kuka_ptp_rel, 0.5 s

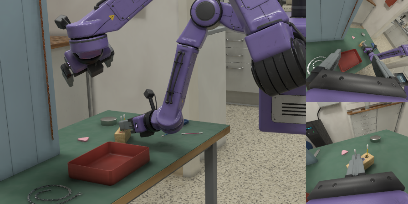R joints 110 -4 15 97 9 83 137, 638 -202 57, 91 -33 -26, -34 -94 0, 1. L joints 157 -12 -24 112 115 -90 107, 540 192 317, 44 -75 -50, -68 -64 36, 94. Torso joints 682. Camera -64 1277 534, 36 -90 -24, -93 -36 -4

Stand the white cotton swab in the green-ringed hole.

R: PTP_REL {A1 -0.41, A2 -0.07, A3 -0.06, A4 -0.20, A5 -0.16, A6 0.21, A7 0.07}
R: GRIP(30.0)
